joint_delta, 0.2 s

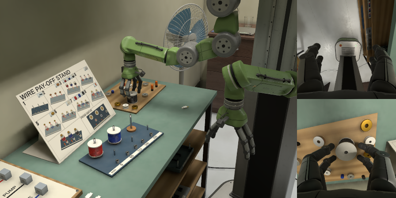R joints 74 -8 62 44 41 -121 -39, 200 -622 59, 0 0 -100, 99 11 0, 58, tips 19 -37 146, 18 37 146, -18 37 146, -18 -37 146. L joints -28 -38 86 60 127 138 -115, 387 35 131, 0 0 -100, 0 -100 0, 126, tips 18 74 147, 18 -74 147, -18 -74 147, -18 74 147. Torso joints 735. Base. Camera 1205 430 748, -65 -61 -45, -67 74 -3

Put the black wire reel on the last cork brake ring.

R500503485501489519489501t500500500m500501500r500499500 B500500500
